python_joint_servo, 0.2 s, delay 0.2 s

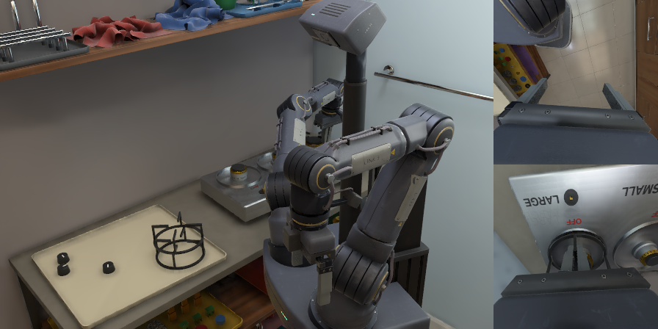R joints 122 51 -37 34 54 84 -69, -307 -722 948, 5 -17 -98, 95 30 0, 6. L joints 38 -31 21 108 -8 94 -20, 216 305 1169, 0 0 -100, 0 100 0, 110. Torso joints 510. Base. Camera 531 1015 1781, -25 -86 -44, -95 30 -5
right.servo_j([2.121, 0.895, -0.651, 0.587, 0.938, 1.462, -1.200])
right.gripper.move(0.006)
left.servo_j([0.660, -0.533, 0.372, 1.889, -0.145, 1.640, -0.344])
left.gripper.move(0.110)
torso.move(0.510)
base.move(0.000, 0.000, 0.000)

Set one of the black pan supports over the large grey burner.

right.servo_j([2.116, 0.880, -0.633, 0.653, 0.961, 1.411, -1.243])
right.gripper.move(0.000)
